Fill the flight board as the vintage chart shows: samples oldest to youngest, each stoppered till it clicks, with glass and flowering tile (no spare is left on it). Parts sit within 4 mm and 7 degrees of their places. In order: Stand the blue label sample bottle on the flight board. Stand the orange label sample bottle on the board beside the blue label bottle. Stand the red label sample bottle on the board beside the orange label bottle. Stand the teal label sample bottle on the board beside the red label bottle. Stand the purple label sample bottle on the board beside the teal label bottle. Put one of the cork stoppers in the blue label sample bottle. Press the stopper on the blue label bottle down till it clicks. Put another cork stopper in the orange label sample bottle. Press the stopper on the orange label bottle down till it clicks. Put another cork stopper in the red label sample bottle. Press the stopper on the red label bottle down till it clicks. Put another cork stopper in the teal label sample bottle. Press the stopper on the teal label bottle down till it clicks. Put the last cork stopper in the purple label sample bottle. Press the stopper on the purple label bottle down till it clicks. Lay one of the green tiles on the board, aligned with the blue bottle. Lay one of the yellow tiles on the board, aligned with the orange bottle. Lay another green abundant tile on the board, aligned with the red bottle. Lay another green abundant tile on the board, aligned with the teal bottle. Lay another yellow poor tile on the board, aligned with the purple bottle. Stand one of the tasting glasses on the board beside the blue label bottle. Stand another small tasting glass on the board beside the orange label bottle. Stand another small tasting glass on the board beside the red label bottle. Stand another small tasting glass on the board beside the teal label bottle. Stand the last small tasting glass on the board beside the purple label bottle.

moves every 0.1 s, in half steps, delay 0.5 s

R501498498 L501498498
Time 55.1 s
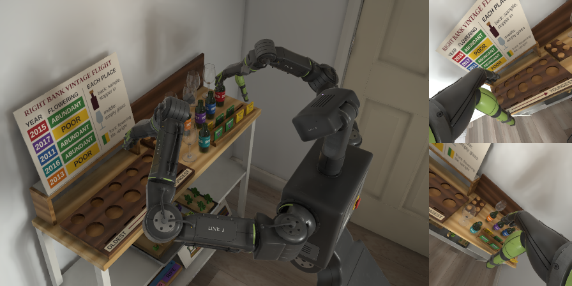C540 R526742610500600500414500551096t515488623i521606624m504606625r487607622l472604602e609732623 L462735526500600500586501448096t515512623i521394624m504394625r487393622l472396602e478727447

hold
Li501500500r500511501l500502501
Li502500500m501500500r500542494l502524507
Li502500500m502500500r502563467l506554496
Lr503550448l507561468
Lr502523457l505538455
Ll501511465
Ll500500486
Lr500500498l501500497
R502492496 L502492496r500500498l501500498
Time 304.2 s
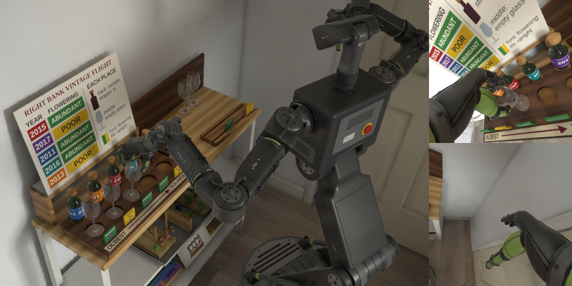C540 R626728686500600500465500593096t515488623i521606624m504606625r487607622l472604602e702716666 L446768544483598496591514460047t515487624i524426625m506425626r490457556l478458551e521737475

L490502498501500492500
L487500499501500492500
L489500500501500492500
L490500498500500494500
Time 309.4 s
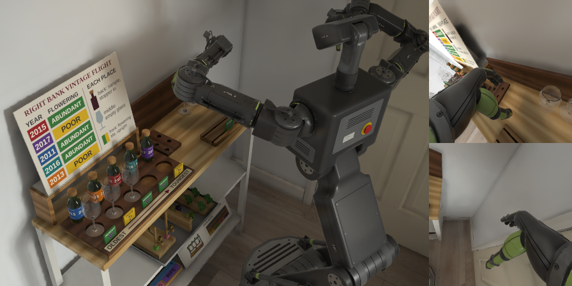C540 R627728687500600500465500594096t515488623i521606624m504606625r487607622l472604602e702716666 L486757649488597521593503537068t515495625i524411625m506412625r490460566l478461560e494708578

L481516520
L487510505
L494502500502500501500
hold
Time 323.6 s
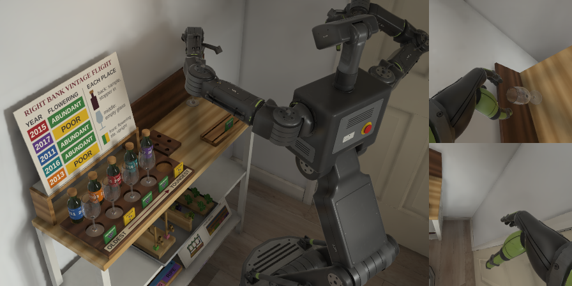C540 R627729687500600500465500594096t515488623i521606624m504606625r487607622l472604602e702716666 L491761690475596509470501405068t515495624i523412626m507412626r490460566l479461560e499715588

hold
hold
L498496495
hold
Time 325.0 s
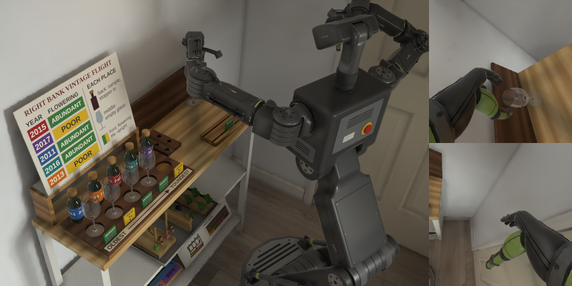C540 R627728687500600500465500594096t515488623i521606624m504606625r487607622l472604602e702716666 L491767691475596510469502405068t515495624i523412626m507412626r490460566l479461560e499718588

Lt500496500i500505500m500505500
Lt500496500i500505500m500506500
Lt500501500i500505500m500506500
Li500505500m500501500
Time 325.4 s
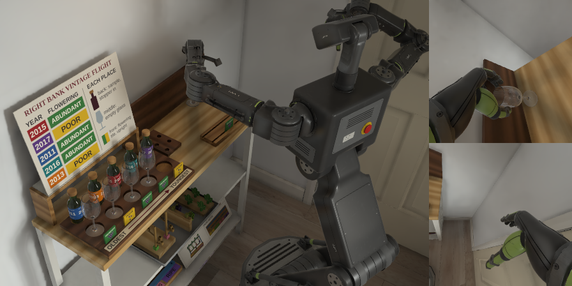C540 R627728687500600500465500594096t515488623i521606624m504606625r487607622l472604602e702716666 L491774691475596510469502405057t515490624i523417626m507418626r490460566l479461560e499721589

Lt500496500i500501500m500501499
Lt500489499i500501499m500502498r500500498l500499498
Lt501485498i500503499m500505498r500500497l501500497
Lt501487499m500506499l501499497
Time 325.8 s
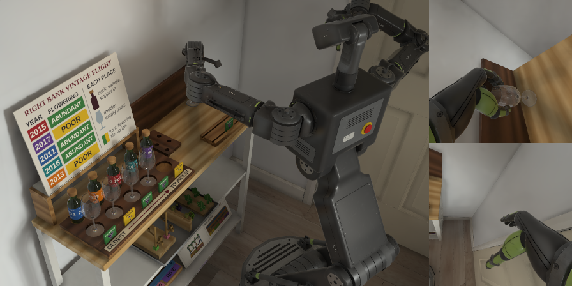C540 R627728687500600500465500594096t515488623i521606624m504606625r487607622l472604602e702716666 L491775691475596510469502405050t515488625i523422626m507424626r490460566l479461560e499721588

Li500507500m499508499r500500497l501499497
Lr500500497
L502496496r500500497l500500498
L501484492i499505499r500500497l500500498
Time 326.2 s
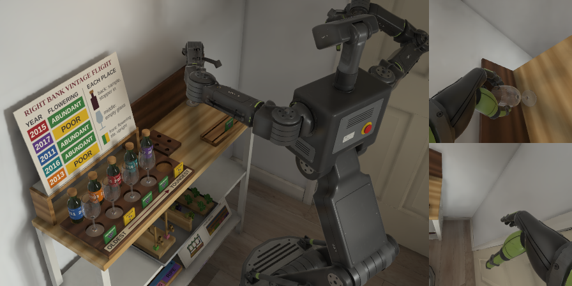C540 R627728687500600500465500594096t515488623i521606624m504606625r487607622l472604602e702716666 L491775691475596510469502405048t515486624i524422625m507423625r490460565l479461558e499721588

L501470483500498500500
L503466462502496501500t500487498m500506498r500499497l500499498
L503472441501494503500
L504474419499488502500
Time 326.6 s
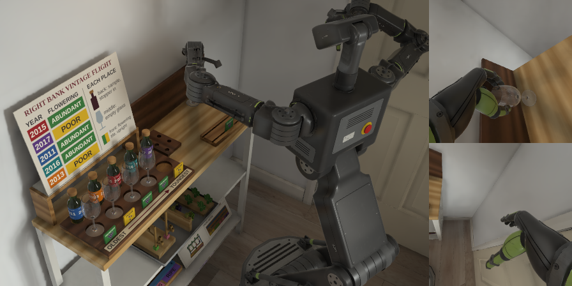C540 R627728687500600500465500593096t515488623i521606624m504606625r487607622l472604602e702716666 L491775691475596510469502405048t515486625i524423626m506424625r490460561l479460555e499721588

L503472406499484502500r499499498l500499498e466460421
L501474399501480503500e470462411
L499478393501478503500e475470409
L498482393498474504500
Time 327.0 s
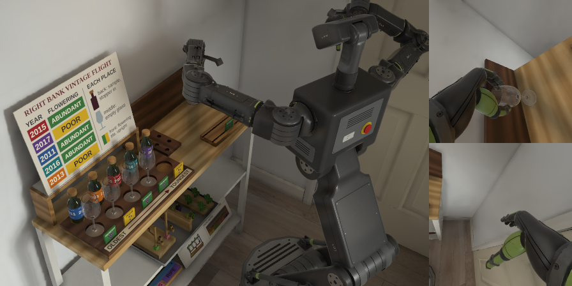C540 R627729687500600500465500593096t515488623i521606624m504606625r487607622l472604602e702716666 L492770684473596510472502404048t515486624i524423625m506424625r490459558l479459553e494716580

L493482393498472504500
L490484394500470504500
L486486394500470504500
L482488393500468506500
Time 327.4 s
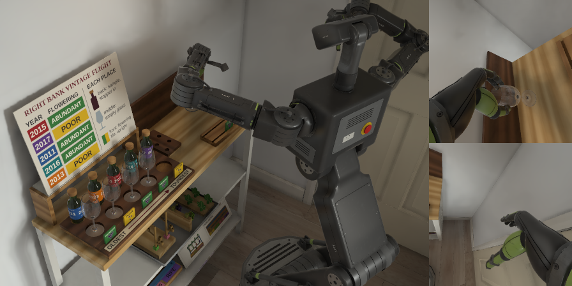C540 R627728687500600500465500594096t515488623i521606624m504606625r487607622l472604602e702717666 L492765662470595507485503401048t515486624i524423625m506424625r490458556l478458551e487709561

L480488394498468506500
L477490395498468504500
L473494395500470504500e512518414
L471496394500472506500e519518415
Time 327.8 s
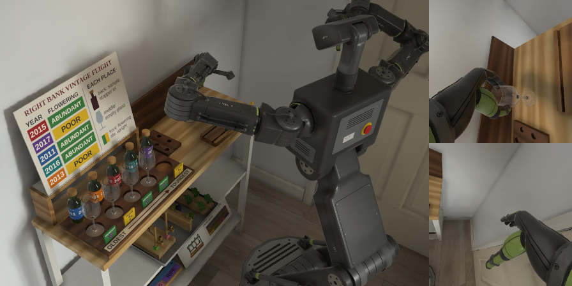C540 R626728687500600500465500593096t515488623i521606624m504606625r487607622l472604602e702717666 L490762639466594501507504400048t515486624i524423625m506424625r490458556l478458551e485708542

L467498397498474506500e523526414
L465502398498474504500
L464504400498478504500
L467504414498484504500
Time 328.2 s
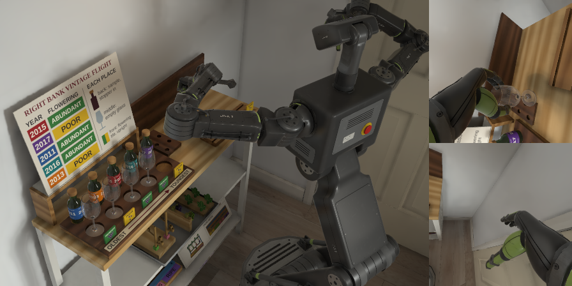C540 R626728687500600500464500593096t515488623i521606624m504606625r487607622l472604602e702716666 L484760616463593494530505405048t515486624i524423625m506424625r490458556l478458551e486712522

L470508427499488502500
L479512448499492502500
L484516465t499488499m501506499r500499500
L493520482
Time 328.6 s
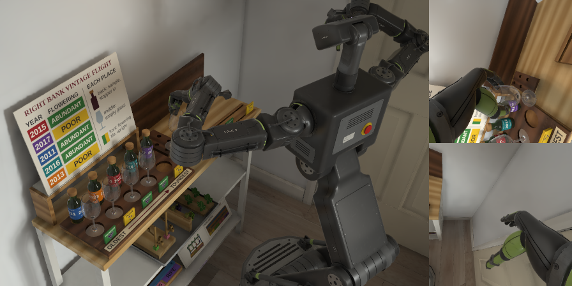C540 R626728687500600500465500593096t515488623i521606624m504606625r487607622l472604602e702716666 L477761594462592487546507412048t515486624i524423625m506424625r490458556l478458551e493720503

L498520495
L502510501
hold
hold
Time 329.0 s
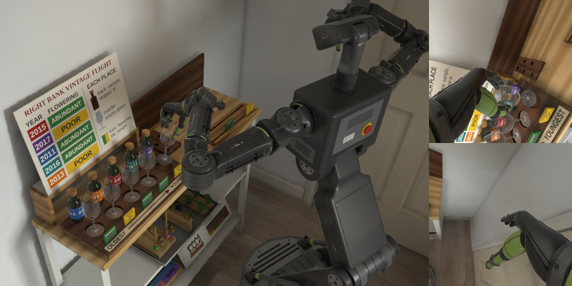C540 R626728686500600500465500594096t515488623i521606624m504606625r487607622l472604602e702716666 L472763582462591485552507415048t515486624i524423625m506424625r490458556l478458551e500727492

hold
hold
L502498501
hold
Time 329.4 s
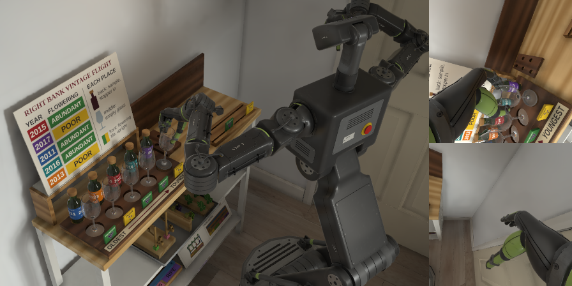C540 R626728686500600500465500594096t515488623i521606624m504606625r487607622l472604602e702716666 L471766582462591484552507415048t514486624i524423625m507424626r490457556l478458551e500727491

Lt501488498i499506499
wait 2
L500500500
L501502498501498503500
L501504498500498504500
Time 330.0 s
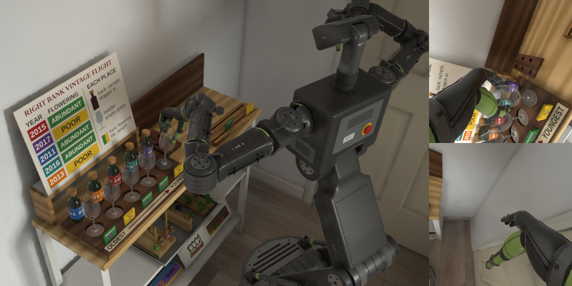C540 R626728686500600500465500593096t515488623i521606624m504606625r487607622l472604602e702716666 L472766582462591484552507415048t514486624i524423625m507424626r490457556l478458551e500727492

L502506496500500504500
L503506499
L503506499499500502500t502488499
L504504500
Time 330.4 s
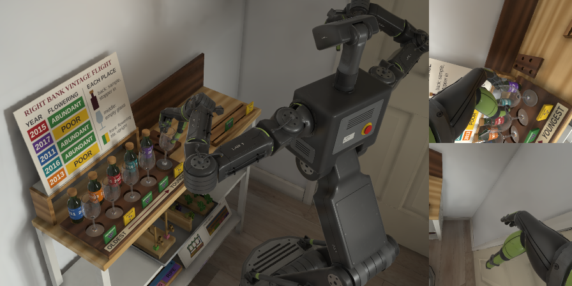C540 R626728686500600500465500593096t515488623i521606624m504606625r487607622l472604602e702716666 L471767582462591484552507415048t515486624i523423625m507424626r490457556l478458551e500727492

L508502501
L510500502
L510502502
L504504500
